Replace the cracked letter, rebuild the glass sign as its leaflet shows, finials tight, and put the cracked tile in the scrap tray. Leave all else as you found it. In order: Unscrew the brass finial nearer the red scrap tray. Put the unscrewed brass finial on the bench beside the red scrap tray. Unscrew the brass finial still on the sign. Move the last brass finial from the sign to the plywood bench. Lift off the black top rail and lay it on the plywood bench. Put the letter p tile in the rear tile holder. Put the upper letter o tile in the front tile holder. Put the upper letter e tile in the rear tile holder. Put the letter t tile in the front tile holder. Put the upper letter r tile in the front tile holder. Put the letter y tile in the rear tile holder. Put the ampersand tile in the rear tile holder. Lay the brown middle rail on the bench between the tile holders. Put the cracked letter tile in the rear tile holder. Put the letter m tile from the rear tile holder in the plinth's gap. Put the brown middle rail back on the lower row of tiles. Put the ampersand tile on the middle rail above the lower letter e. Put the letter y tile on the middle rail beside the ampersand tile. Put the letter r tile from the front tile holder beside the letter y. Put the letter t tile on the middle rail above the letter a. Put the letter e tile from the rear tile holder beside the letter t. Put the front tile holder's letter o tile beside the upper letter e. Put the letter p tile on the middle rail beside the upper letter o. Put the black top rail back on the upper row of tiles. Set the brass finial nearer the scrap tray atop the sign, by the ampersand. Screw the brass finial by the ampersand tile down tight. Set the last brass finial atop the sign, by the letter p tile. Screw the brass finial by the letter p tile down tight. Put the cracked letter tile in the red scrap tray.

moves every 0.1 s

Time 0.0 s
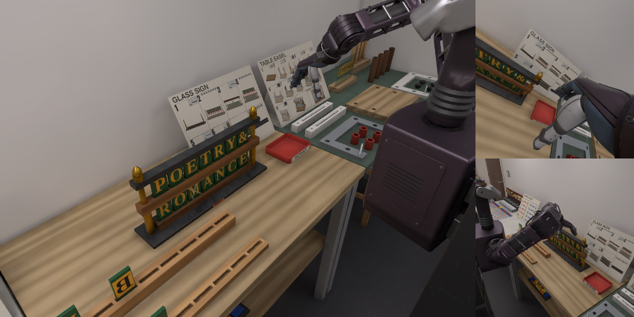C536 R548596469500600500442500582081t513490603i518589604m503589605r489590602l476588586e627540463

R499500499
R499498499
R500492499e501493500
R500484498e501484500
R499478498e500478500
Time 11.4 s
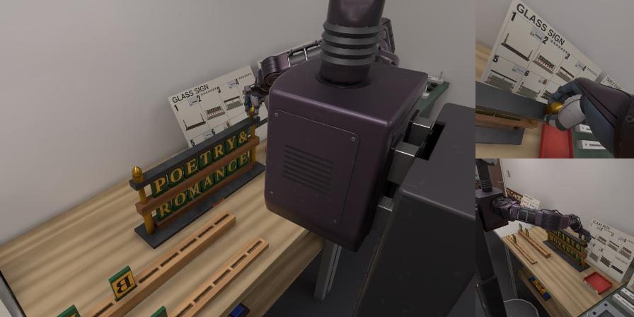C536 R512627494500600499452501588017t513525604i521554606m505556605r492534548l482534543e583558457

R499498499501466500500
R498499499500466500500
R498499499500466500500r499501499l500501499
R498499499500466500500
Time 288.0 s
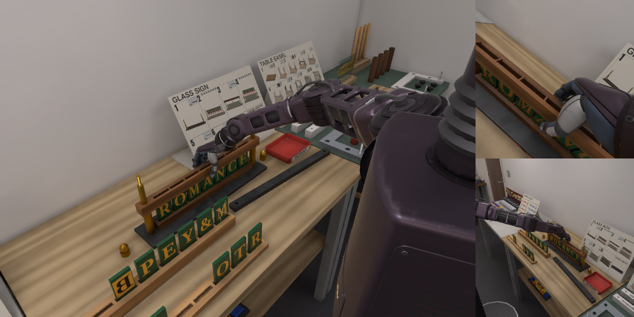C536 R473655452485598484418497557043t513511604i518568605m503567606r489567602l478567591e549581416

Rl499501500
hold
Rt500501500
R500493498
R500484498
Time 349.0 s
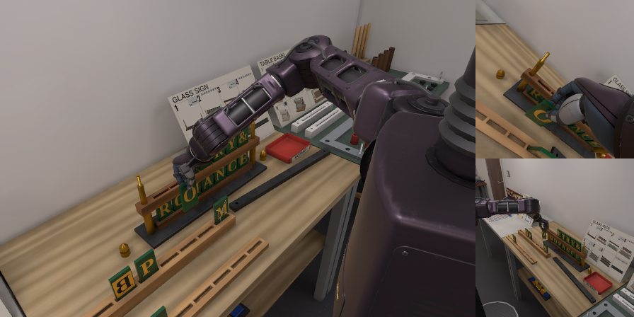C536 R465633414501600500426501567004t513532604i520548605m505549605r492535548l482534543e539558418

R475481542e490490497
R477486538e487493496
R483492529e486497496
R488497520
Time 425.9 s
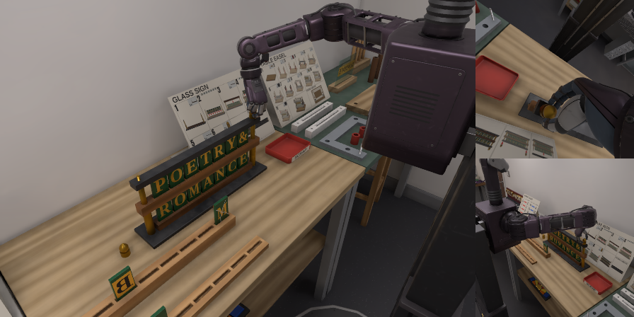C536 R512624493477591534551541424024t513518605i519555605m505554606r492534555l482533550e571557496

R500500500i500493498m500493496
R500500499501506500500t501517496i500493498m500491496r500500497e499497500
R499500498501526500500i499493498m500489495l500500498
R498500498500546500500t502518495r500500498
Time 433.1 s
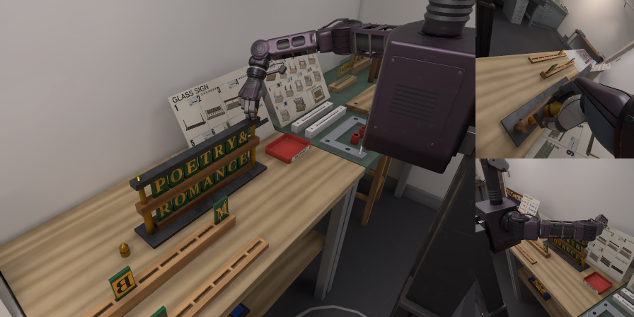C536 R512628494500600500458500409023t513520605i520556605m505556606r492533555l482533550e581568499

Rt500500499i500495500m500499500
Ri500494500
Rt500508498i500497499m500495498
Rt501521495i499493497m499489496r500501499l500500499
Rt502527492i498490496m499487495r500500497l501500498
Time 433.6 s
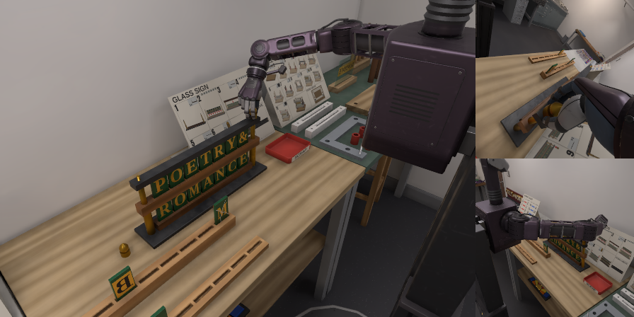C536 R512628494500600500458500409019t513522604i520553605m505554606r492534554l482533549e581568499

Rt502525492
Ri498489496m500487494r500500498l501500498
Rt501523492r500500498l500500498
R500500498500506500500r500500498
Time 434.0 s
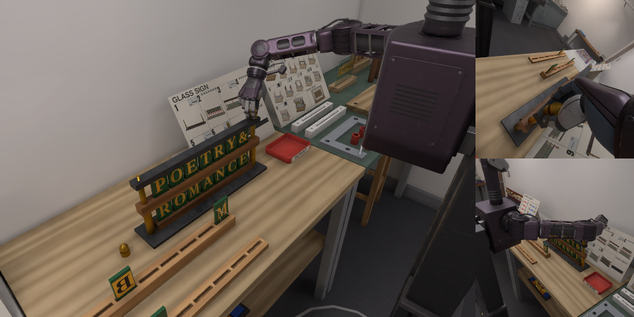C536 R512628494501600500457500410018t513522605i520552605m505554606r492533552l482533546e581568499

R500500498501517500500
R500499499501525500500r500500498l500501498e524493507
R500499499500529500500
R500500499500529501500
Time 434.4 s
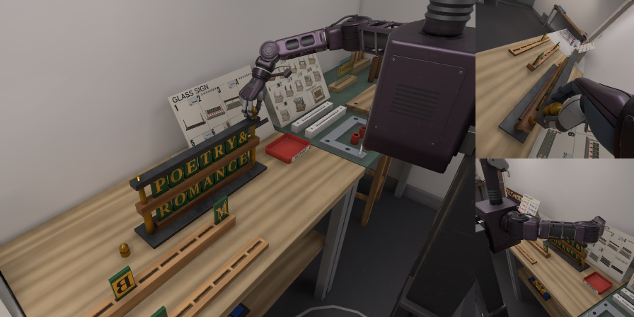C536 R512628494501600501429501430018t512523605i520552605m505554606r492533549l482534544e588566502

R500500499500530500500t503523492r500501498l500501498e521488505
R500500499500530500500
R500500499500530500500t504525491i498489496m499486494
R501500499500530500500t504528489i498487495m499484493r500501499
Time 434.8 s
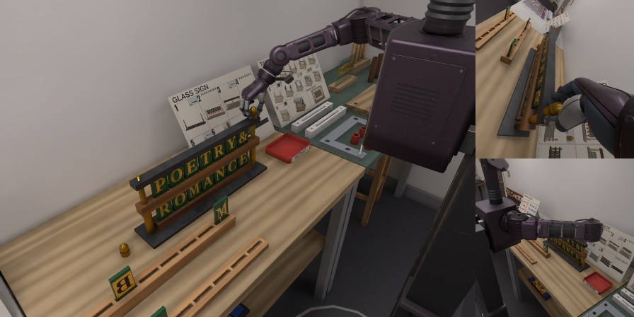C536 R512628494501600501406501465018t512523604i520552605m505554606r492534548l482535543e594561504

R501500499500529500500t504530487i497486495m499483492e502481502
R501500499500529500500t505531486i497485494m499482491
R501500499499529500500r499501500
R501500499499530500500
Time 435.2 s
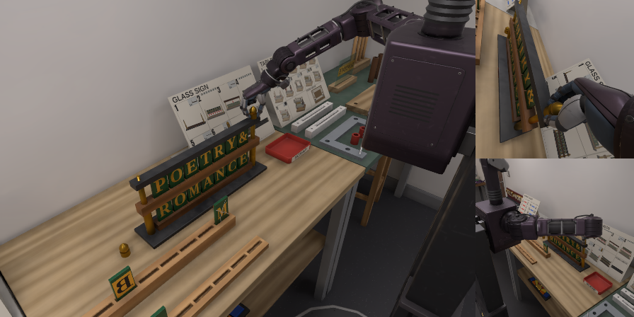C536 R512628494500600500400501504017t513524604i520552605m505554606r491535547l482535543e595556504

R501500499500530500500
R501499499501530499500
R501499499500530500500e494507499
R501499499500524500500
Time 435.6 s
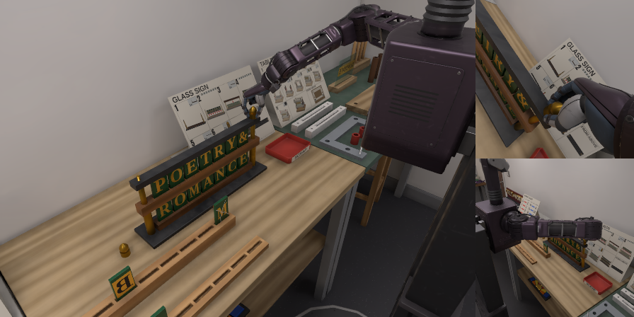C536 R512628494500600499410500544017t513524604i521552605m505554606r491536547l482535543e594559504

R501499499500513500500
hold
R502499499
R502499499501501499500
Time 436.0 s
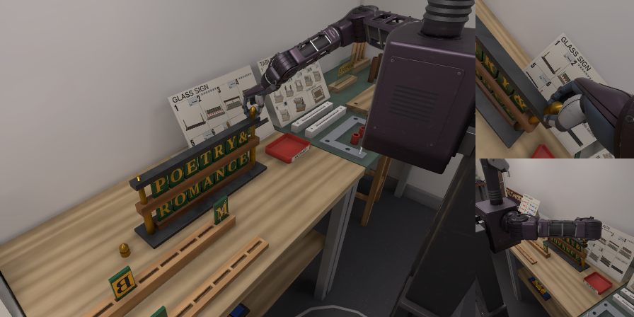C536 R512628494500600499413500550017t514524604i521552605m505554606r491536547l482535543e593560504

Rt502529487i497484494
hold
R502499499500502500500
R502499499500509499500
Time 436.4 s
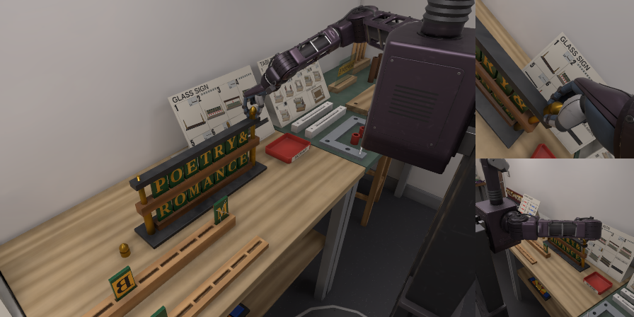C536 R512628494499600500414500552017t514524604i521552605m505554606r491536547l482535543e593560503

R502499499500517499500
R502499499500522499500
R502499499500524499500
R502499499500524499500e483500496
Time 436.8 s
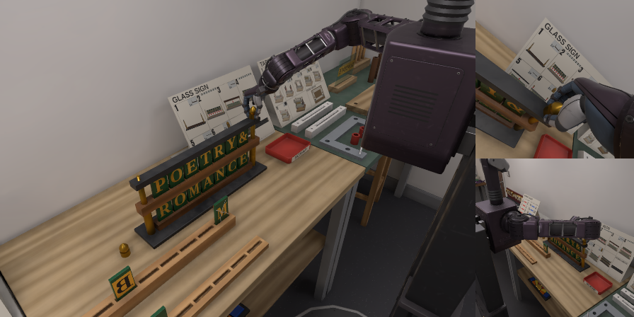C536 R511628494500600500433500574017t513524604i521552605m505554606r491536547l482535543e588562502

R502499498500523499500e480493495
R502499498500515499500
hold
hold
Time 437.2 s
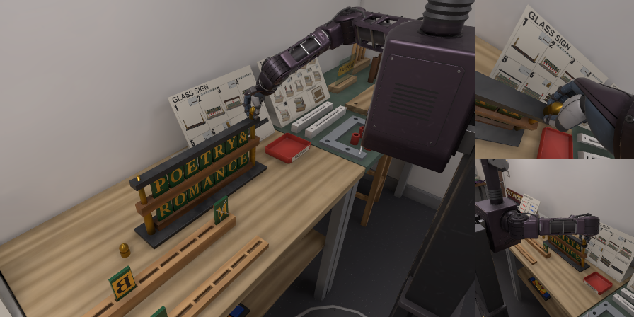C536 R511628494500600500447500585017t513524604i521552605m505555606r491536547l482535543e583561501

hold
R502499498500509499500e489491497
R502499498500518499500e480485494
R502499498500523499500
